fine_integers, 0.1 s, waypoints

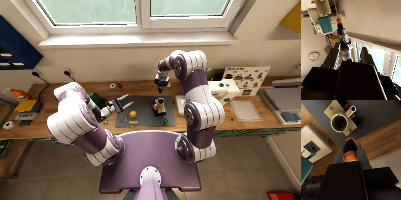R 494 -91 258, 2 1 -100, 34 94 1, 30. L 394 146 263, 60 -80 -7, 76 54 35, 54. Base. Camera 11 0 889, 52 -1 -86, -2 -100 0
49357,-9055,25842,5463,30799,175,3021,39385,14552,26309,9932,13280,-4339,5423,0,0,0

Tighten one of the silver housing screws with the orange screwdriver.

49357,-9055,25242,5853,30747,135,41,39424,14510,26297,9926,13344,-4378,5423,39,-62,2
